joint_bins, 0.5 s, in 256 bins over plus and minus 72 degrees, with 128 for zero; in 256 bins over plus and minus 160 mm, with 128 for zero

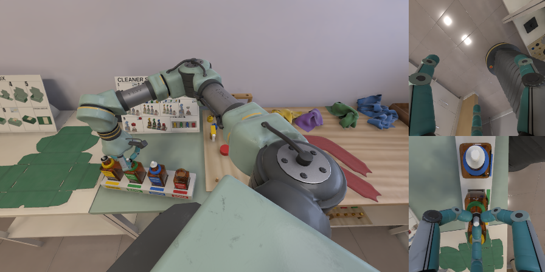R joints 87 34 -95 102 -125 102 127, 493 -152 159, -1 0 -100, 1 100 0, 18, tips 0 -18 132, 14 8 132, -15 8 132. L joints 135 85 -108 124 -127 142 -74, 304 430 348, 0 0 -100, 50 -87 0, 142, tips 0 82 147, 71 -41 147, -71 -41 147. Torso joints 425. Base. Head -52 47. Camera 74 -61 659, 41 -54 -74, -79 -61 0

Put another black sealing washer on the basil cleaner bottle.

128 128 128 128 128 128 128 42 128 123 130 132 131 129 123 130 130 128 128 128 128 128 128 128 255 128 128 128 128 128 128 128 128 128 128 128 128 128 128 128
